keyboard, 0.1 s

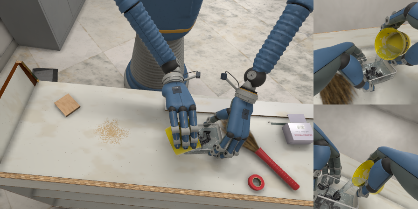R 159 798 336, 14 65 -75, 0 -75 -66, 115, tips 26 -3 198, 37 138 200, 7 137 199, -22 135 194. L 282 897 374, -45 89 -10, -6 9 99, 115, tips 26 -1 199, 37 -142 200, 7 -141 199, -22 -140 193. Camera 936, 4 86 52, 100 -5 0

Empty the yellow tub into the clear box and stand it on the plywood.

R> d1 r1 k1 j2 x15 L> x15
